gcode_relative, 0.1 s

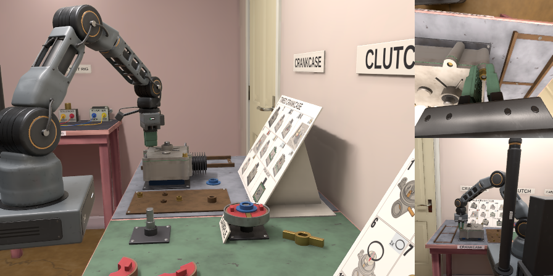R 357 367 108, 0 0 -100, -14 99 0, 12. Base. Camera 315 -974 354, 17 97 -17, 98 -18 -2

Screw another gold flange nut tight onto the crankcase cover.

G91 G1 X0.0 Y0.0 Z0.0 A-0.1 B0.0 C-6.0 S6.8
